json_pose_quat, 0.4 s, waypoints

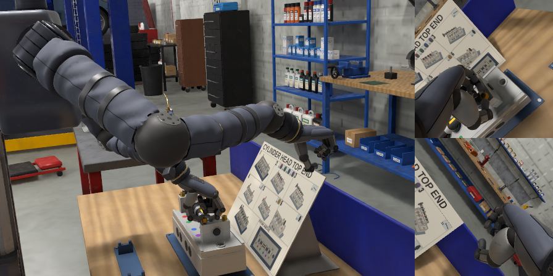R 666 -277 1093, 38 -4 -92, 87 34 35, 12, tips 17 28 107, 17 66 108, 6 43 74, -9 40 66, -21 39 59. L 414 -109 927, -1 -1 -100, -97 24 0, 8, tips 18 -31 106, 18 -63 108, 6 -43 74, -10 -40 66, -21 -39 59. Base. Camera 53 -1274 1452, 30 92 -23, 95 -32 -5
{"right": {"position": [0.666, -0.277, 1.093], "rotation": [0.171, 0.568, 0.799, 0.099], "gripper": 0.012, "thumb": [0.017, 0.028, 0.107], "index": [0.017, 0.066, 0.108], "middle": [0.006, 0.043, 0.074], "ring": [-0.009, 0.040, 0.066], "little": [-0.021, 0.039, 0.059]}, "left": {"position": [0.414, -0.109, 0.927], "rotation": [0.006, 0.617, -0.787, 0.003], "gripper": 0.008, "thumb": [0.018, -0.031, 0.106], "index": [0.018, -0.063, 0.108], "middle": [0.006, -0.043, 0.074], "ring": [-0.010, -0.040, 0.066], "little": [-0.021, -0.039, 0.059]}, "base": [0.000, 0.000, 0.000]}

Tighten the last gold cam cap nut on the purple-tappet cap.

{"right": {"ring": [-0.010, 0.040, 0.066]}, "left": {"position": [0.412, -0.108, 0.927], "rotation": [-0.001, 0.827, -0.562, -0.001], "gripper": 0.005, "thumb": [0.018, -0.030, 0.106], "index": [0.018, -0.058, 0.108], "middle": [0.006, -0.044, 0.074], "ring": [-0.010, -0.040, 0.065], "little": [-0.022, -0.039, 0.060]}}
